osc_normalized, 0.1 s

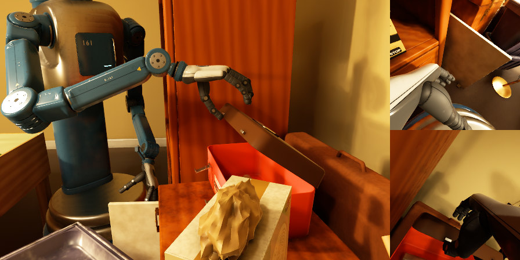R 857 112 878, 37 35 -86, 61 60 51, 81, tips 22 15 176, 30 117 178, 6 117 178, -18 118 173, -39 121 155. L 316 26 354, -18 -73 -66, -89 -16 42, 136, tips 22 15 175, 30 -149 177, 6 -149 178, -18 -150 173, -40 -147 146. Camera 1435 -629 1071, -69 67 -28, 70 71 -3

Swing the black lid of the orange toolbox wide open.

[0.056, 0.070, 0.062, -0.077, 0.078, 0.000, 0.05, 0.000, 0.000, 0.000, 0.000, 0.000, 0.000, 0.000, 0.000, 0.000, 0.000, 0.000, 0.000, 0.000, 0.000, 0.000, 0.000, 0.000, 0.000, 0.000, 0.000, 0.000, -1.00, 0.000, 0.000, 0.000, 0.000, 0.000, 0.000, 0.000, 0.000, 0.000, 0.000, 0.000, 0.000, 0.000, 0.000, 0.000]
